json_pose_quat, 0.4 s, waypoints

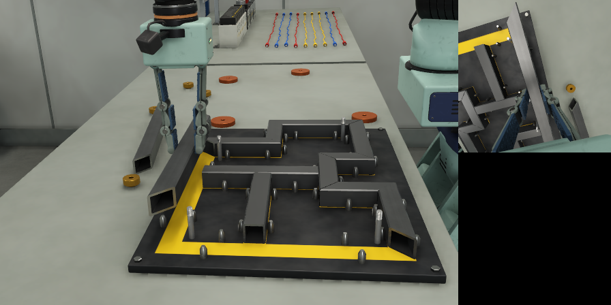R 504 383 958, 0 0 -100, 100 -1 0, 30. Base. Camera 328 1170 1251, 13 -92 -37, -99 -12 -5
{"arm": {"position": [0.504, 0.383, 0.958], "rotation": [0.000, -0.709, -0.705, 0.000], "gripper": 0.030}, "base": [0.000, 0.000, 0.000]}

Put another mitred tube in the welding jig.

{"arm": {"position": [0.504, 0.382, 0.938], "rotation": [-0.001, -0.709, -0.705, 0.000], "gripper": 0.000}}
